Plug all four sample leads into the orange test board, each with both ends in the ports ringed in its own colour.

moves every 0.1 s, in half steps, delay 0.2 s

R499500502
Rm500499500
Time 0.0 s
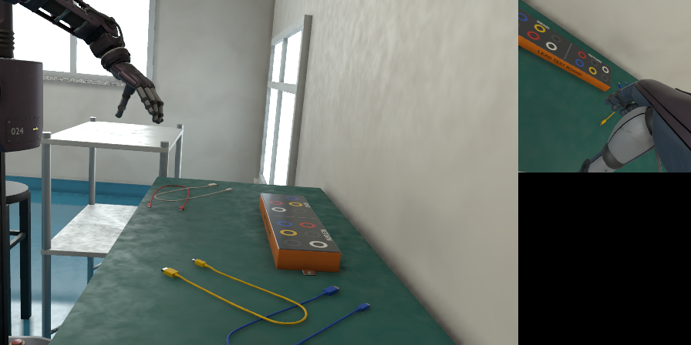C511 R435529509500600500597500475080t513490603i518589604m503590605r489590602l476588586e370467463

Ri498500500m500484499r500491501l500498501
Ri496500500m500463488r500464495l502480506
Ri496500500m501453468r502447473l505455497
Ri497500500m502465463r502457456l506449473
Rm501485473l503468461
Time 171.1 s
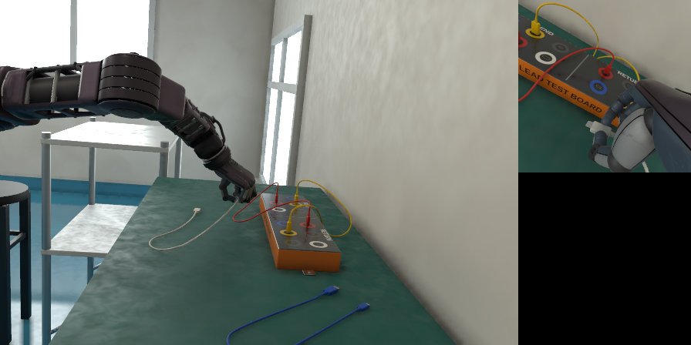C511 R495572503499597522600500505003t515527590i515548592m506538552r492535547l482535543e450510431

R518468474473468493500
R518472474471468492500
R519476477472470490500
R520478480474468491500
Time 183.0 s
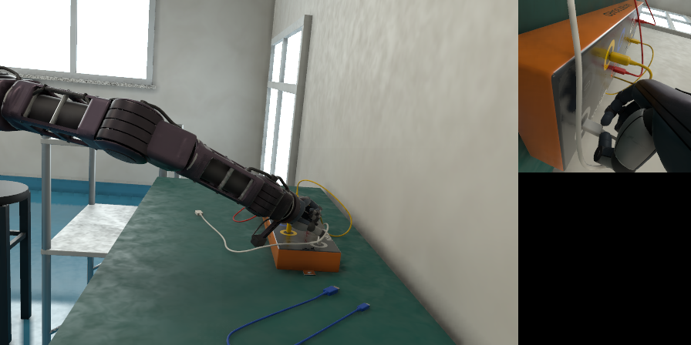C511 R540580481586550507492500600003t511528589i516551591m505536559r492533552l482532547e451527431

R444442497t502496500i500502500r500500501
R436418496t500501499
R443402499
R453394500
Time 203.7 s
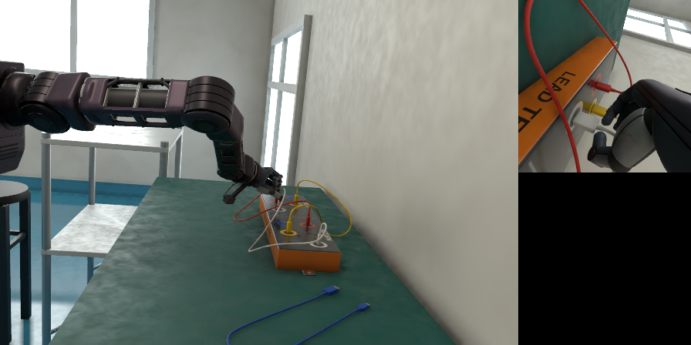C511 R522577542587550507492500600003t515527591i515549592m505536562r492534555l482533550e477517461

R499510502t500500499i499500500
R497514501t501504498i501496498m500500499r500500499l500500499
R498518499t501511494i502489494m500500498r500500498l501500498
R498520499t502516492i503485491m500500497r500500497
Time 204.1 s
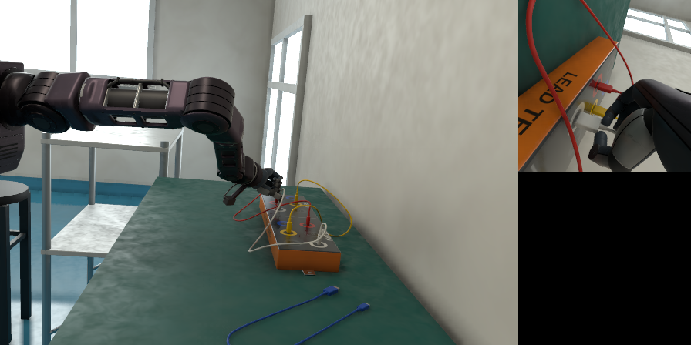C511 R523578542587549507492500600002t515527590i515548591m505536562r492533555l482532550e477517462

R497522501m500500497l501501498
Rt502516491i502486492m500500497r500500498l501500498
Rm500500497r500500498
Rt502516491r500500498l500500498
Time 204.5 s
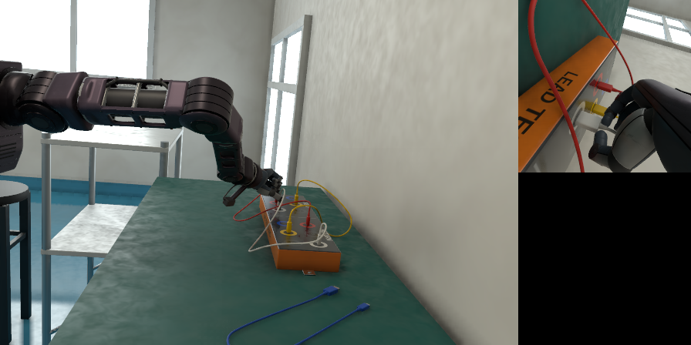C511 R523578542587549507492499600001t515528590i516546590m505536559r492533552l482533548e478517462

Rm500500497r500500498l500500498
R499514504t501514492i502488494m500500499l500500499
R499502502t501507496i501497498m500500502r500500501l500500501
R499496502t500497500i499507501m500500506r500501504l500501503
Rt499494500i498511501l500500503
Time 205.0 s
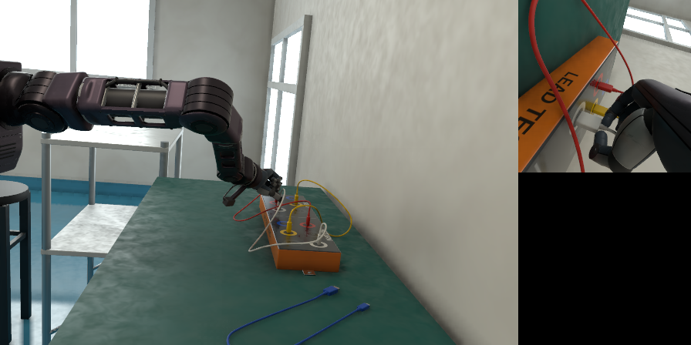C511 R522578542587549507492499600001t515528591i516546590m506536555r492533550l482533545e477517462

R481484500t499493500i498512502m500501505r500500503l500500503
R451464493i499507501
R433444480499502502500t500499500i500502500r500500502
R434428466499506504500i500499500l500500501
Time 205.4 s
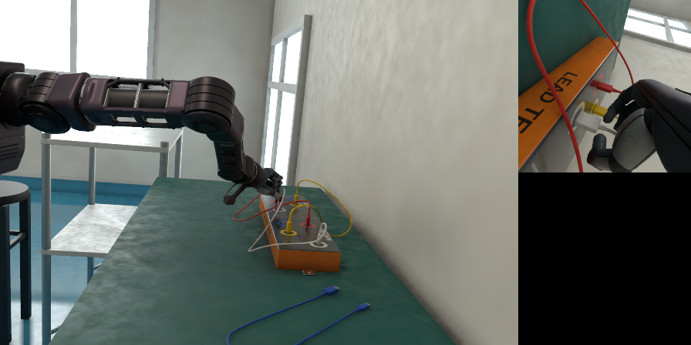C511 R521576542586550507492500600012t514522590i514557591m506537562r492534554l482533549e477515460

R450426455499514508500
R469432451501524515500
R486444450502532520500
R497452450501534522500
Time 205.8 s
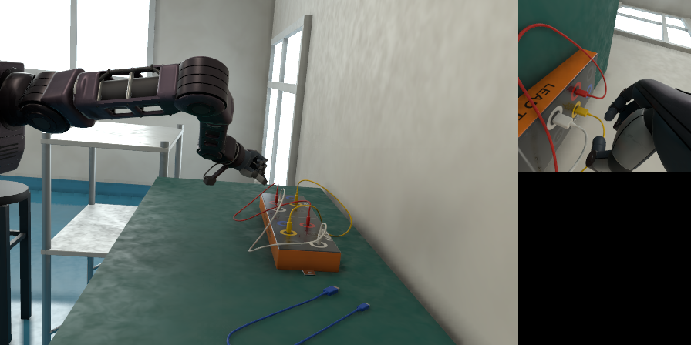C511 R509563535585553502498500600012t514522590i514557591m506537563r492534555l482533550e473504451

R505460449503534522500e479470469
R511464446505534523500
R514468443505536521500
R516472444505536521500
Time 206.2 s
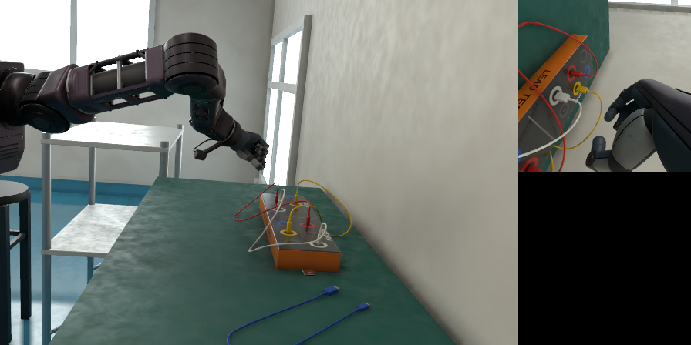C511 R509554524574565484521500598012t514522590i514557591m506537563r492534555l482533550e469498445

R518476445508536520500
R520478443510536520500
R521482442510534519500
R521484442512534519500
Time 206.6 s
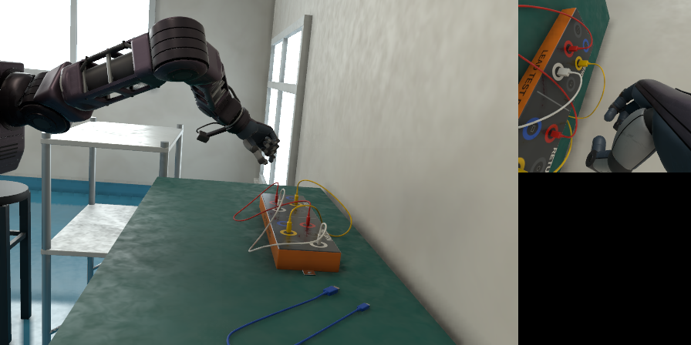C511 R512550512558576472544500590012t514522590i514557591m506537563r492534555l482533550e464492440

R523488440513536517500
R525490441513536517500
R526492439514536515500
R525494441516534514500
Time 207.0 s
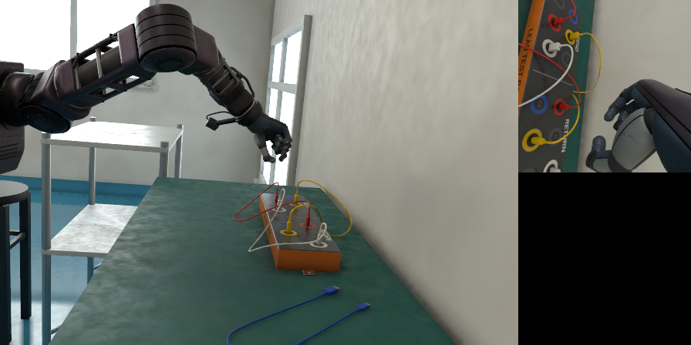C511 R515547501542584467562500579012t514522590i514557591m506537563r492534555l482533550e461490436

R526496439516534514500
R526498439517534512500
R526500439517536512500
R526504439519536511500
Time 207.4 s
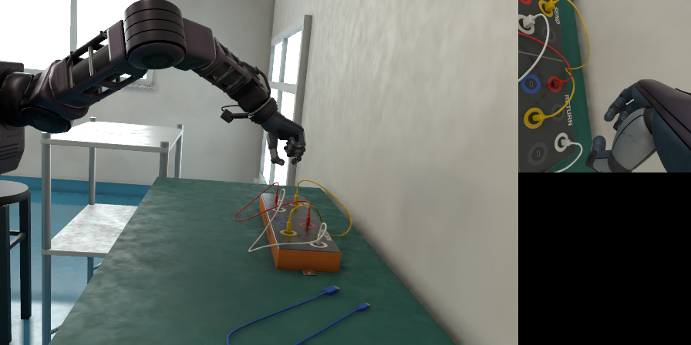C511 R520547489525592469579500561012t514522590i514557591m506537563r492534555l482533550e458490432

R526508439520534509500
R526508439521534507500
R525510441519534507500
R525512441520536505500
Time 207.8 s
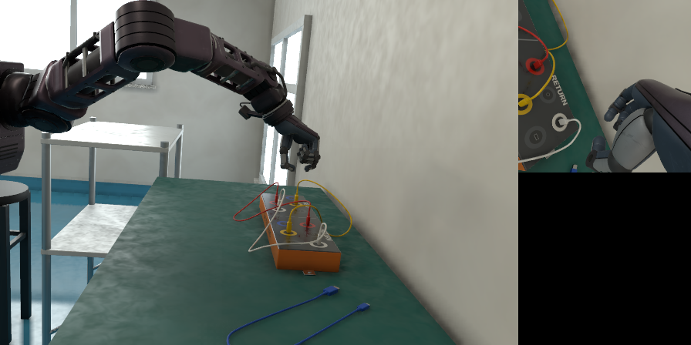C511 R525548477510597477591500541012t514522590i514557591m506537563r492534555l482533550e455492428

R525516443521536505500
R525516443522534504500
R523520442521534501500
R522522444522536499500
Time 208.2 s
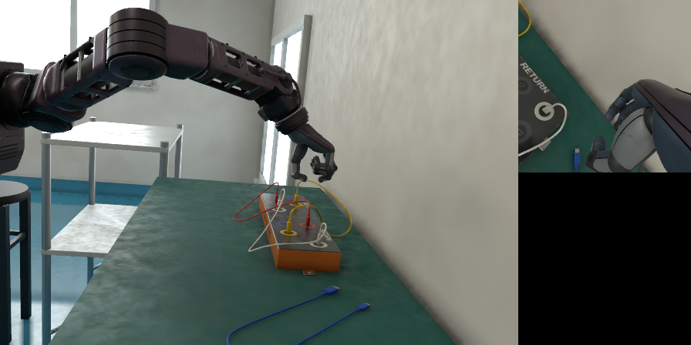C511 R531550465502599490598500517012t514522590i514557591m506537563r492534555l482533550e454495424

R521524446522536499500
R521526446522534499500
R521530448520534497500
R521534448521534495500e499538485
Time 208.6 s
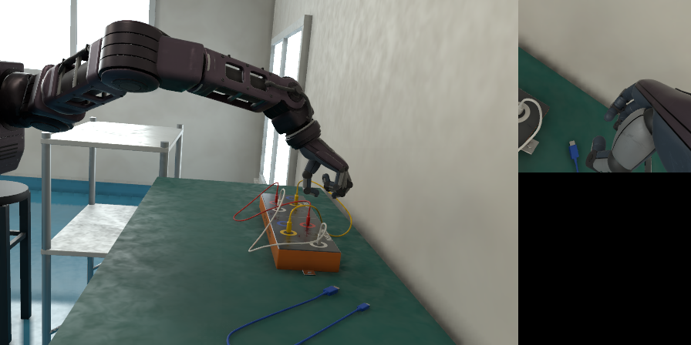C511 R535555454500600505600500493012t514522590i514557591m506537563r492534555l482533550e453500421

R519536452520534492500e502538488
R519538454520536492500e500538489
R517540457520536492500
R517544459520536490500
